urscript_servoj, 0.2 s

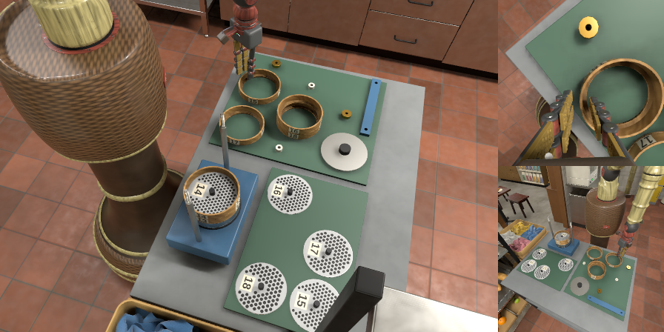R joints -11 48 10 122 -4 0 -16, 447 85 50, 0 0 -100, 52 -85 0, 26. Torso joints 429. Base. Camera 329 -854 959, 7 54 -84, 99 -14 0
servoj([-0.1989, 0.8400, 0.1708, 2.1316, -0.0676, -0.0044, -0.2796])
rq_move(204)
set_torso([0.429])
set_base([0.000, 0.000, 0.0000])

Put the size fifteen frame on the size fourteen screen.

servoj([-0.1983, 0.8444, 0.2007, 2.1104, -0.0282, -0.0197, -0.3198])
rq_move(254)
